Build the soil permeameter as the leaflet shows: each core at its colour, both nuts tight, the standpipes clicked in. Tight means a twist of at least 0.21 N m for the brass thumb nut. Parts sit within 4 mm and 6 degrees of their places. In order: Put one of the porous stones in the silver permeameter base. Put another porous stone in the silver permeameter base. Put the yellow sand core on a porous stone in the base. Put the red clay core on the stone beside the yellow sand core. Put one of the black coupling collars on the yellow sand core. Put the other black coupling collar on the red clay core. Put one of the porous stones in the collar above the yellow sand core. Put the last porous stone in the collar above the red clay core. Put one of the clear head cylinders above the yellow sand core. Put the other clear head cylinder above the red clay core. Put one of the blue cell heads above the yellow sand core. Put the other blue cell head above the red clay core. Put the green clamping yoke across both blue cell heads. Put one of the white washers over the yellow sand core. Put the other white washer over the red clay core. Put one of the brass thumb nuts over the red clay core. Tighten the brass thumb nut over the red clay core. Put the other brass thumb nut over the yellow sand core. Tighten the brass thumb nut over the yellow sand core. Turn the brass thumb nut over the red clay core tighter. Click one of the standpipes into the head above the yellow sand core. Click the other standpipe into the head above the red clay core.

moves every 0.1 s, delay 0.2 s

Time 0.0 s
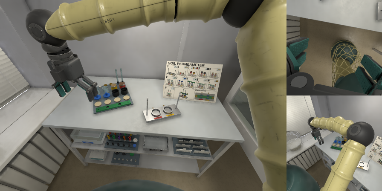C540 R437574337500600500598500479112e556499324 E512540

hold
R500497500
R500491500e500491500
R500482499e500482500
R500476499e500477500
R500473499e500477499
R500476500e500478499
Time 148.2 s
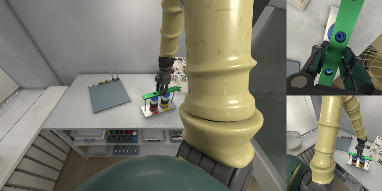C545 R531631387500600500536500407036e522466333 E461545

hold
R499500500
hold
R500501500
R500502500
R500502499
R500501499
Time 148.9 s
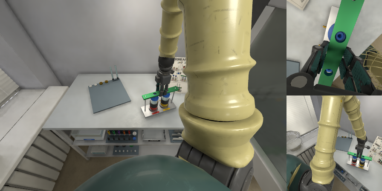C545 R531632388500600500536500407036e522467334 E461545

R500501499
R500502500
R500503500
R500504500
R500504499
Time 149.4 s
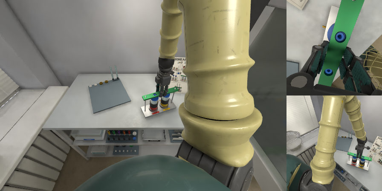C545 R531633388500600500536500407036e522468335 E461545

R500504499
R500504500
hold
R500500500
R500500500500500500514
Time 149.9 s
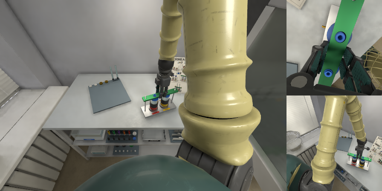C545 R531636388500600500536500407036e523469338 E461545

R500500499500500500508
hold
hold
hold
hold
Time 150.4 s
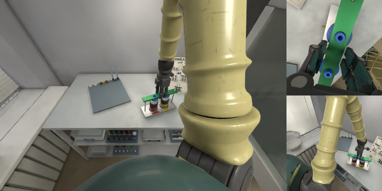C545 R531636388500600500536500407044e523469338 E461545

R500492500
R498483500
R488476500
R476474501500499500500
R462480506
R451489510500498500494
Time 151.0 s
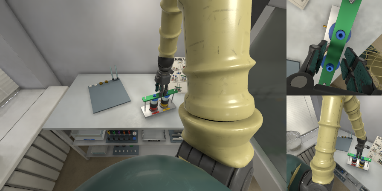C545 R529630388500600500536500407044e520466332 E461545

R446498513499497500500
R446502515500497500500
R446506517500497501500
R447508519500497501500e474516510
R449510521500497501500
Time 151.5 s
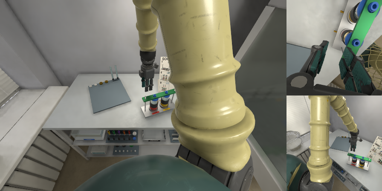C545 R504625393501600500540500408038e501468326 E461545

R449511522500497501500
R450512523501497501500
R450512523501498501500
R451513524500498501500
R452514525500497501500
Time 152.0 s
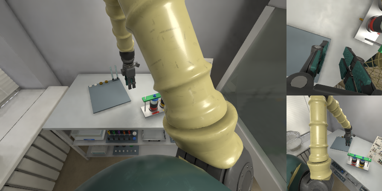C545 R476630405501600500545499411038e485478331 E461545

R452515527501497501500
R452514527501497501500
R453514527501497500500
R454515527501497500500
R454516528501497501500
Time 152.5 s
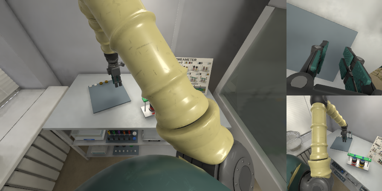C545 R452637417500600500549499413038e470494338 E461545

R454516528501497501500
R454516529501497501500
R454516529501497501500
R455517529501497501500
R456518529501497501500
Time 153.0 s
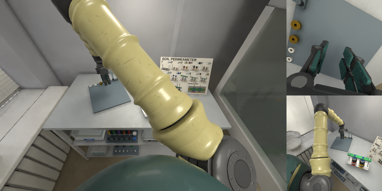C545 R424646433501600500554499416038e458514346 E461545

R456519528
R458519527501498501500
R463518522
R472517518501499501500
R483514512
